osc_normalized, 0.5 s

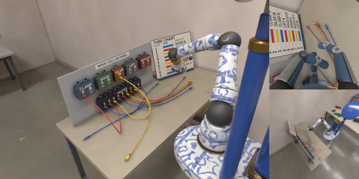R 514 -383 223, 24 -66 -72, -24 68 -70, 31, tips 0 28 102, 18 10 146, -19 10 147. Base. Camera -171 672 814, 65 -57 -51, -70 -71 -9

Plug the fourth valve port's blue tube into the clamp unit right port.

[-0.089, -0.315, -0.638, -0.023, -0.010, -0.520, 0.57, 0.000, 0.000, 0.000, 0.000, 0.000, 0.000, 0.000, 0.000, 0.000, 0.000, 0.000, 0.000]
